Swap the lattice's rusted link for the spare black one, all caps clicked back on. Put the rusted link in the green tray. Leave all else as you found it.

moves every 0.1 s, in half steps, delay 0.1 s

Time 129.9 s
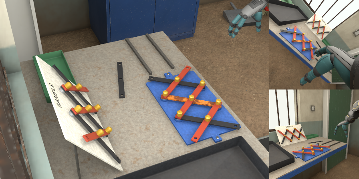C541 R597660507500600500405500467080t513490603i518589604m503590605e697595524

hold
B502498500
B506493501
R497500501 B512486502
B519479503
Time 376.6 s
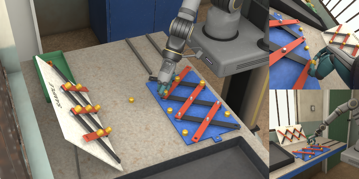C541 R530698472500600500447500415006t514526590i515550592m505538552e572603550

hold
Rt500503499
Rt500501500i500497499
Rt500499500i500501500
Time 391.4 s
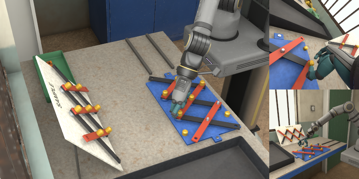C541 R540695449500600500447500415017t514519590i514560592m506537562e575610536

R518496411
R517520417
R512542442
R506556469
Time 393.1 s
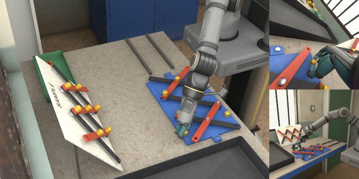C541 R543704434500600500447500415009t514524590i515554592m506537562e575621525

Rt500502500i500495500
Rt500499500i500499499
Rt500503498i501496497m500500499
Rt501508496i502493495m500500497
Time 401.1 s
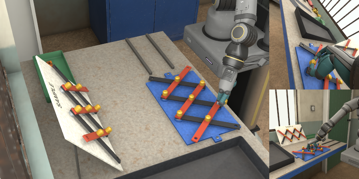C541 R574694460500600500447500415005t515526590i515550592m506537554e594601547

R485512517
hold
R496504505
hold
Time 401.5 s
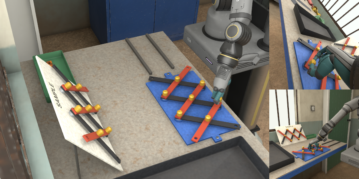C541 R572696462500600500447500415005t515526590i515550592m506537553e594601547

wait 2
R500500500
R500502500
R500506500499500497500
R497508501
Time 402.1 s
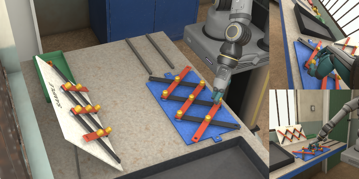C541 R572696462500600500447500415005t515526590i515550592m506537553e594601547

R497512501
R497512501
hold
hold
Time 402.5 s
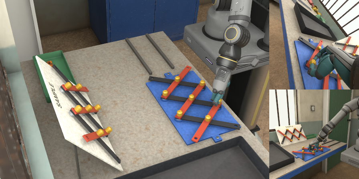C541 R572698462501600500447500415005t515526590i515550592m506537553e594601546

R499502502
hold
hold
hold
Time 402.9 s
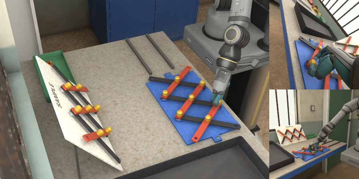C541 R572699462501600500447500415005t515526590i515550592m506537553e594601546

Rt501507497i502492496m500501500
Rt500503499i500497499m500501500
Rt500499500i500501500m500499500
Rt500499500m500499500
Rt500498500i500502500
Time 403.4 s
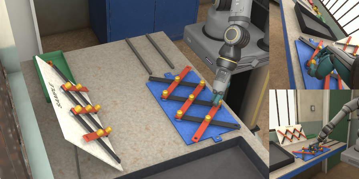C541 R572699462501600500447500415007t515525591i515551592m506537553e594601546

Rt500497500i500502500
Rt499494500i499507500m500500501
Rt499492500i499509499m500500505
Rt499495500
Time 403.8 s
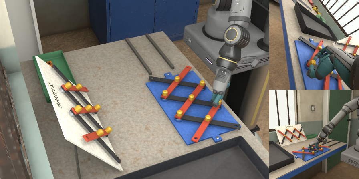C541 R572699462501600500447500415013t514520591i515556592m506537554e594601546

Rm500500505
R497496501m499500505
R497484501
R497470501
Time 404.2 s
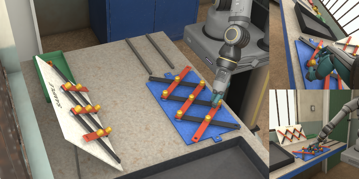C541 R572699462501600500447500415020t513517591i514562591m505536560e594601546

R497456501m500500501
R499450502
R499460502
hold
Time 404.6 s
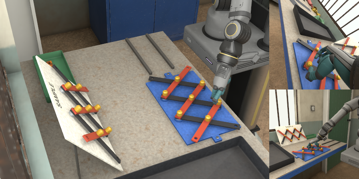C541 R572693462501600500447500415020t513517591i514562591m505536562e593600550

hold
hold
hold
hold
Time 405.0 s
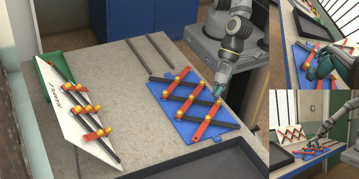C541 R572691462501600500447500415020t513517591i514562591m505536562e593599550

Rt503502501i499503502m500500501
Rt522513503i499516506m500499513
Rt538530497i501538503m498524538
Rt539545485i504546495m498568538
Rt521553473i506541484m499586513
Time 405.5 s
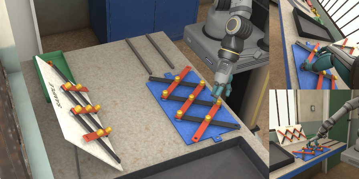C541 R572691462501600500447500415023t550541590i514597596m503558601e593599550

Rt498546472i507523486m501567490
Rt488529480i506509492m501530484
Rt489512492i503499501m500507494
Rt496496504i496481516m499482510
